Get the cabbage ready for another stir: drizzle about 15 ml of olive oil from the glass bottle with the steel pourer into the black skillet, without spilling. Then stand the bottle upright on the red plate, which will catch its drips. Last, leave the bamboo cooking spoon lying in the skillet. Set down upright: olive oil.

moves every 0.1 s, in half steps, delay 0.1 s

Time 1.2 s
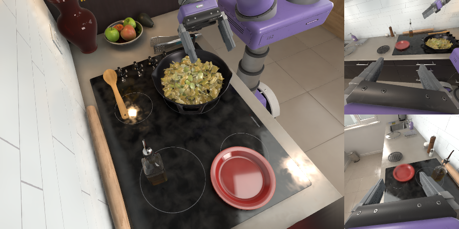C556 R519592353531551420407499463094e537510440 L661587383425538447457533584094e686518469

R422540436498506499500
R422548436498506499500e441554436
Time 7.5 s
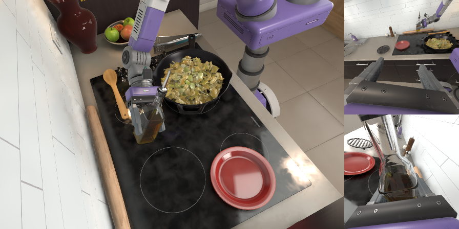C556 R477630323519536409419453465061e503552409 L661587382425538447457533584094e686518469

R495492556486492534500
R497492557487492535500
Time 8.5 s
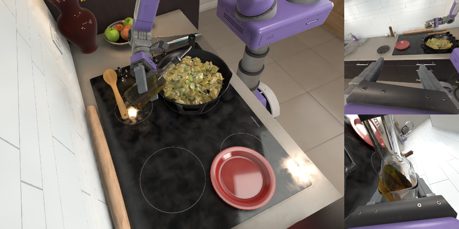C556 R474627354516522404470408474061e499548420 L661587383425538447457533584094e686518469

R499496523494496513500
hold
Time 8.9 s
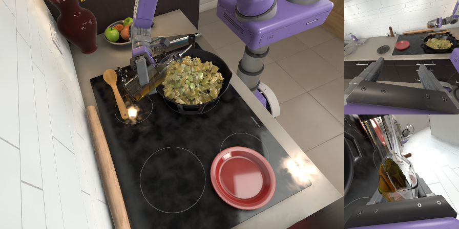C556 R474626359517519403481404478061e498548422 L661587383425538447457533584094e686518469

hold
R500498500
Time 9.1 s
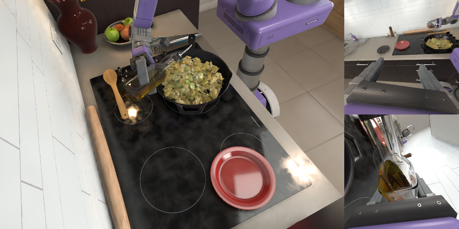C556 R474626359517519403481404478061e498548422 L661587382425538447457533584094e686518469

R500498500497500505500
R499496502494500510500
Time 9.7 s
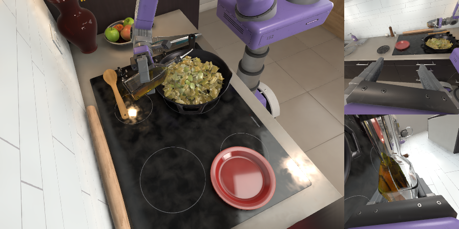C556 R473625360515513402494401486061e497550422 L661587383425538447457533584094e686518469

R501490503482500529500
R500490504483500527500
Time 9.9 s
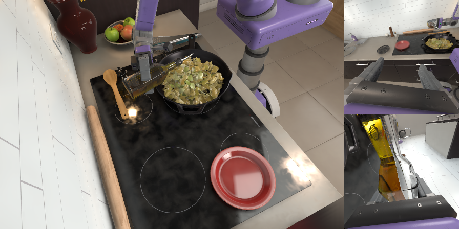C556 R473624360514507401505400493061e496551423 L661587382425538447457533584094e686518469

R498488503483500527500
R501490503484500525500
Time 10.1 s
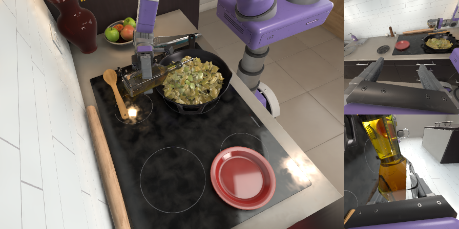C556 R473623360513502401515401500061e495553423 L661587382425538447457533584094e686518469

R502492501487500520500
R500494500491500513500
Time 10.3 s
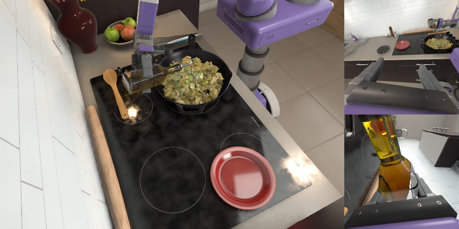C556 R473622360513497401525403507061e494555423 L661587383425538447457533584094e686518469

R497496505
R495498508
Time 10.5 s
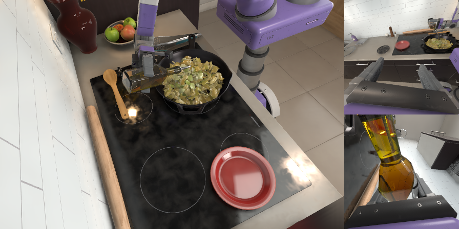C556 R473622360513494401530405510061e494556423 L661587382425538447457533584094e686518469

R494498510
R494498510
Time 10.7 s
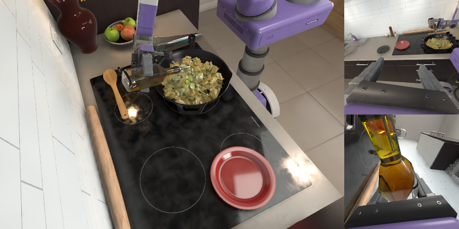C556 R472622361513494401531405510061e494556424 L661587382425538447457533584094e686518469

R494498510
R495498508
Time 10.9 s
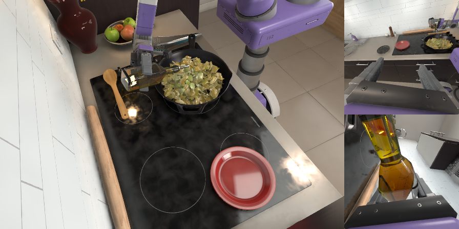C556 R472622362514494401531405510061e493557424 L661587383425538447457533584094e686518469

R495496508
R494498510
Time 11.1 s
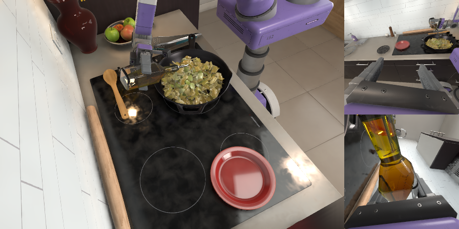C556 R471622363514494401531405510061e493557425 L661587383425538447457533584094e686518469

R494498510
R495498508
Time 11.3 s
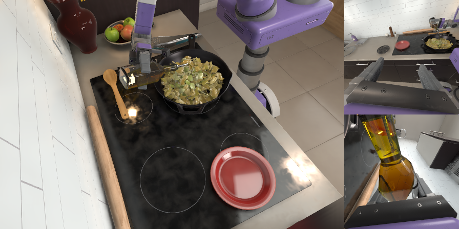C556 R470621364514494401531405510061e493557425 L661587382425538447457533584094e686518469

R495498508
R494498510
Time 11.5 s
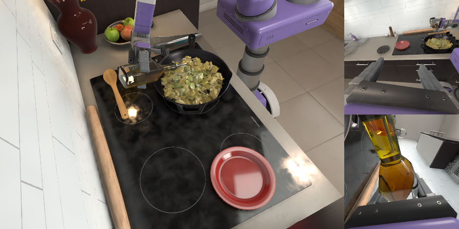C556 R469621365514494401531405510061e493557425 L661587383425538447457533584094e686518469

R494498510
R494498510
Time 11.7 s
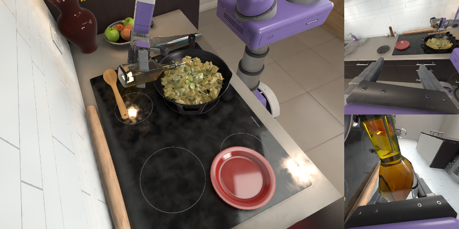C556 R469621366513494401531405510061e493557426 L661587382425538447457533584094e686518469

R494498510
R495498508
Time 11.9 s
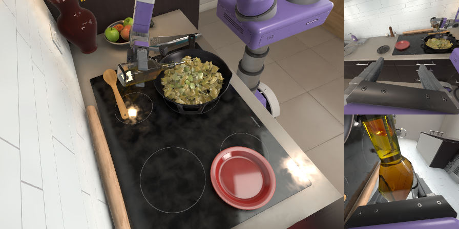C556 R468621367514494401531405510061e492557426 L661587383425538447457533584094e686518469

R498500503503500495500
R500502500508500488500
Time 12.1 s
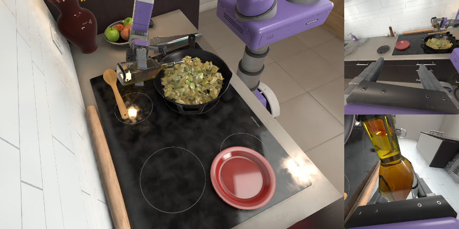C556 R467621368514494401531405510061e492558427 L661587383425538447457533584094e686518469

R502504497514500478500
R503506495518500471500
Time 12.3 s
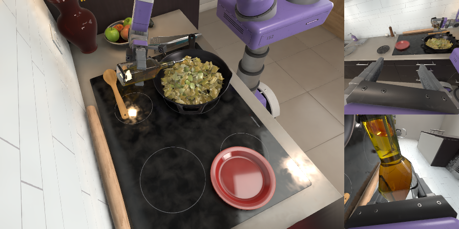C556 R467622368513496401527404508061e492557427 L661587383425538447457533584094e686518469

R503508495519500470500
R504508498519500470500
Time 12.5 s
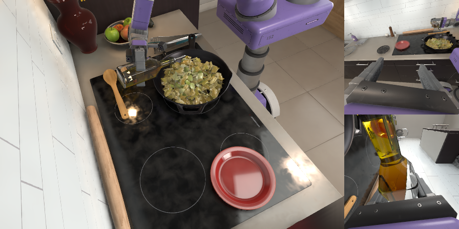C556 R467623368513501401516401501061e493555426 L661587383425538447457533584094e686518469

R505508496519500470500
R506506494519500470500
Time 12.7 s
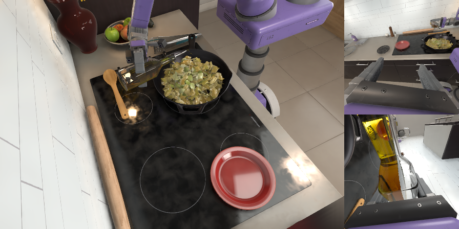C556 R468624367514507401504400493061e494553426 L661587382425538447457533584094e686518469

R512506489519500470500
R521506482519500470500
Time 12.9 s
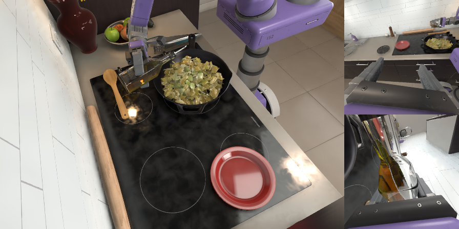C556 R468625367515513402493401485061e495551425 L661587383425538447457533584094e686518469

R537506469519500470500
R551504454518500471500
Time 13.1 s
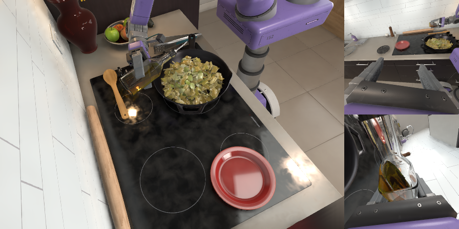C556 R470626365517519403481404478061e497549424 L661587383425538447457533584094e686518469

R565502440518498471500
R573500431519498470500
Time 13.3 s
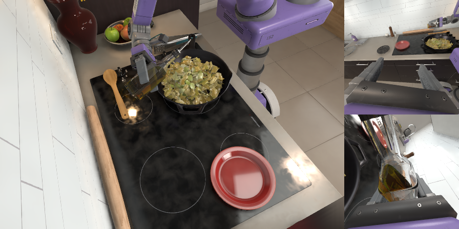C556 R476627360519524405471409471061e500546422 L661587383425538447457533584094e686518469

R578502427519498470500
R577502428518500471500
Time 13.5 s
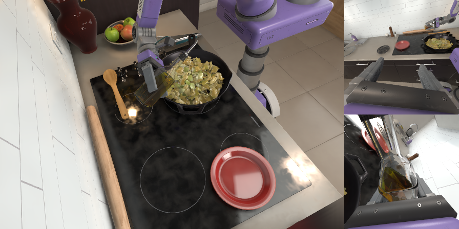C556 R484627352523529407461415464061e503543418 L661587382425538447457533584094e686518469

R577500428518500471500
R579500429519498470500
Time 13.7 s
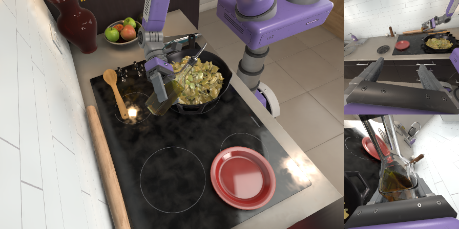C556 R492628344526533409452423458061e506541415 L661587382425538447457533584094e686518469

R580500428518498471500
R578500427518500471500
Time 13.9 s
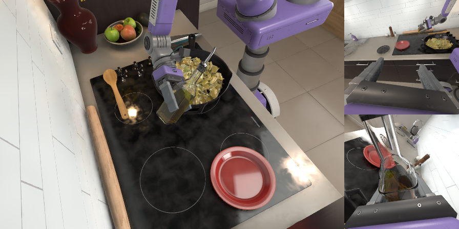C556 R501628336531537412443433452061e509540412 L661587383425538447457533584094e686518469

R579500429519500470500
R579500429519500470500
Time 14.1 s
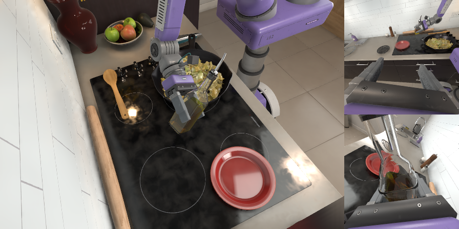C556 R510628328535539415437443447061e512540408 L661587382425538447457533584094e686518469

R579502429518500471500
R577504428518498471500
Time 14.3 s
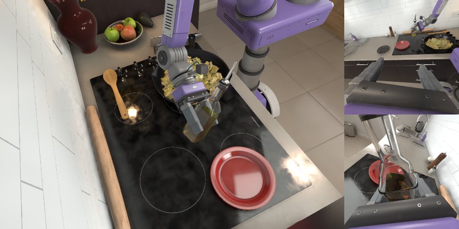C556 R519629320540542418431456443061e515541404 L661587382425538447457533584094e686518469

R577512428518498471500
R576520430518500471500
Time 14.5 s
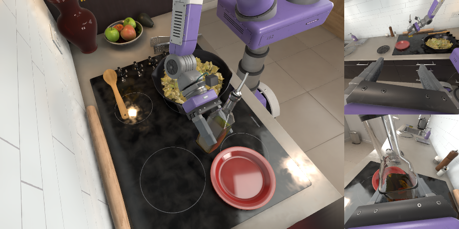C556 R528629313546543422427468440061e517544400 L661587383425538447457533584094e686518469

R573534435518502471500
R564542441516500475500
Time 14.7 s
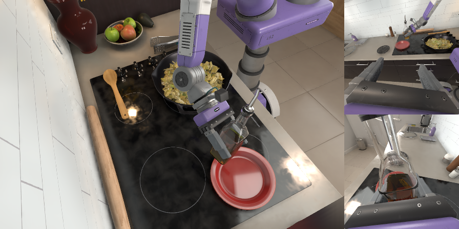C556 R536632305551543425424481438061e519548394 L661587382425538447457533584094e686518469

R550538456512500481500
R533528471509502487500
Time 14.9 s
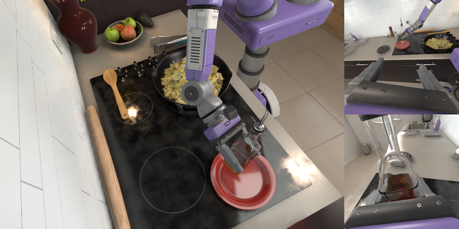C556 R544637298555543428423493437061e522555389 L661587382425538447457533584094e686518469

R516514486
hold
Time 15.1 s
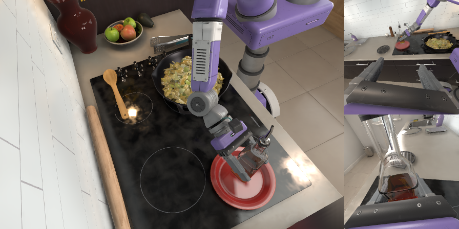C556 R548640294557543430422499437061e523560386 L661588382425538447457533584094e686518469

hold
hold
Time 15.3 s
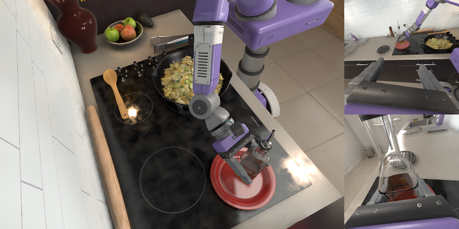C556 R549641294557542430422500437061e524561385 L661587382425538447457533584094e686518469

hold
hold
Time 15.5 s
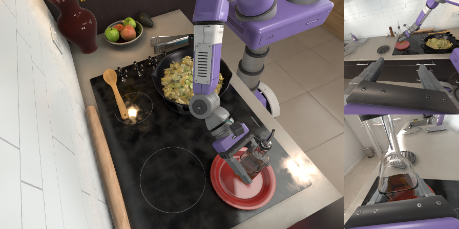C556 R549641294557542430422500437061e524561385 L661587382425538447457533584094e686518469

hold
R499496502
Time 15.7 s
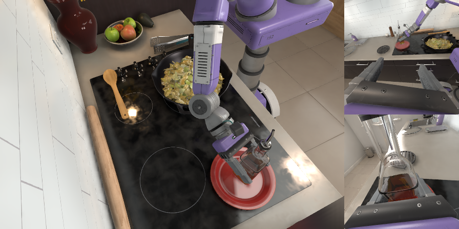C556 R549641294557542430422500437061e524561385 L661587382425538447457533584094e686518469

hold
R499498502
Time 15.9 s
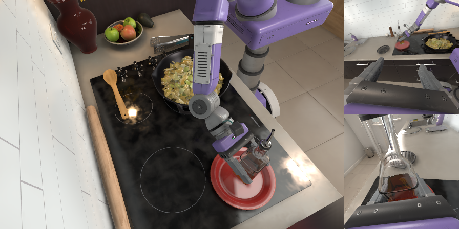C556 R549641294557542429422499437061e524561385 L661587382425538447457533584094e686518469

hold
hold
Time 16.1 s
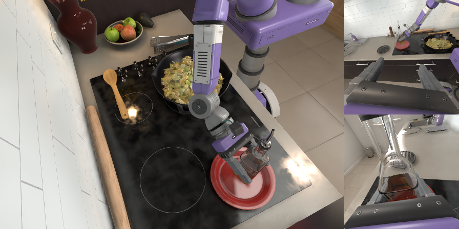C556 R548641294557542430422499437061e524561385 L661587382425538447457533584094e686518469

hold
hold
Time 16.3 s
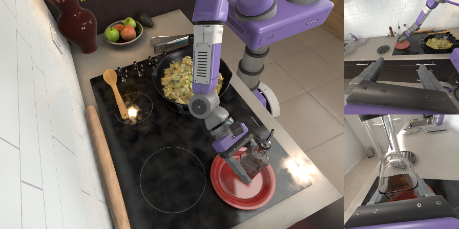C556 R548641294557542430422500437061e524561385 L661587382425538447457533584094e686518469

hold
hold
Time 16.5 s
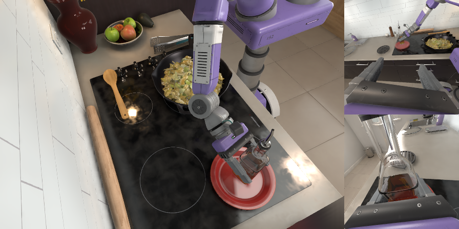C556 R548641294557542430422500437061e524561385 L661587382425538447457533584094e686518469

hold
R500506500
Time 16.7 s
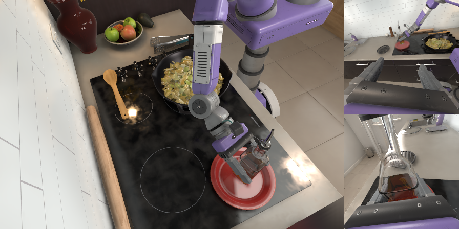C556 R548641294557542430422500437061e524561385 L661587382425538447457533584094e686518469

R500516500
R499528502
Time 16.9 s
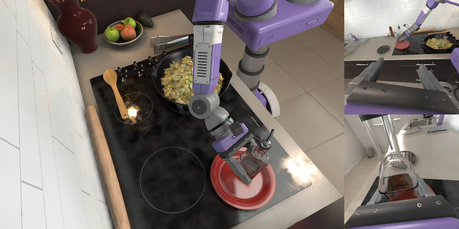C556 R548642294557542430422500437061e524561385 L661587383425538447457533584094e686518469

R499534502
R499530502
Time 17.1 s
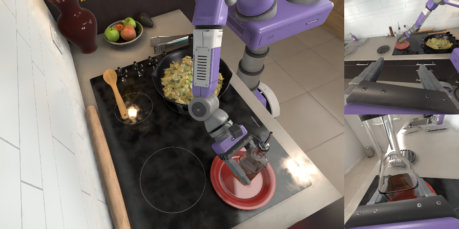C556 R548645294557542430422499437061e523564384 L661587382425538447457533584094e686518469

R500522500
R500512500
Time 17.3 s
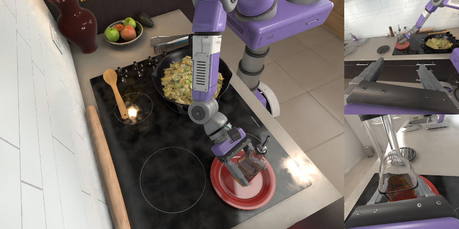C556 R548649294557542430422500437061e523567384 L661587382425538447457533584094e686518469

R501508503
hold
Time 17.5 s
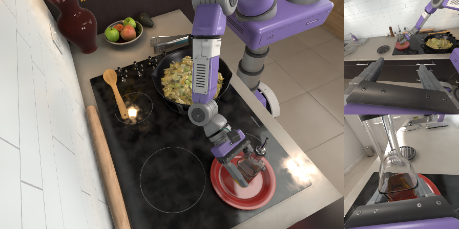C556 R549650294557542430422499437061e523568383 L661587382425538447457533584094e686518469

hold
hold
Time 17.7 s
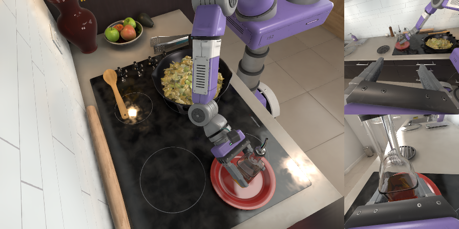C556 R548651294557542429422499437061e523569383 L661587382425538447457533584094e686518469

hold
R500500500501500498519
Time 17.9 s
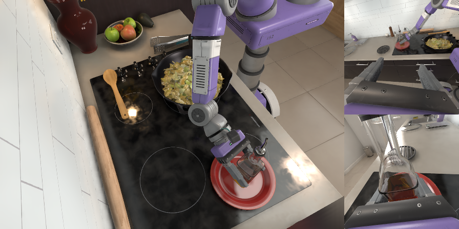C556 R548651294557542429422499437061e523569383 L661587382425538447457533584094e686518469

hold
hold
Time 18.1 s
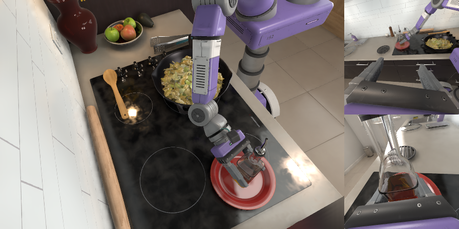C556 R548651294557542430422500437061e523569383 L661587383425538447457533584094e686518469

hold
hold
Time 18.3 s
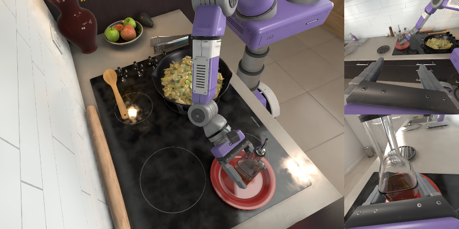C556 R549651294557542430422500437080e523569383 L661587383425538447457533584094e686518469

hold
R494498506
